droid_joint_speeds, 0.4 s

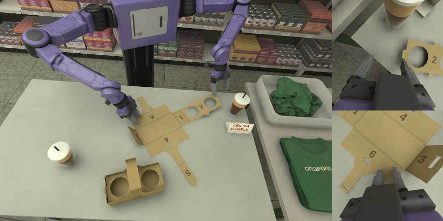R joints 97 66 65 113 -75 -51 0, 503 -208 19, 26 39 -88, 84 -55 1, 30. L joints 115 67 49 124 -99 -70 91, 497 281 38, 42 6 -90, 12 -99 -1, 79. Torso joints 691. Base. Camera 981 -317 767, -51 28 -81, 40 91 7

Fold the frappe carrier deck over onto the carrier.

[0.01, 0.00, 0.00, 0.00, 0.01, -0.01, 0.00, 0.68, 0.29, -0.07, 0.17, 0.06, 0.51, -0.34, 0.04, 0.15, -0.003, 0.000, 0.000, 0.000]
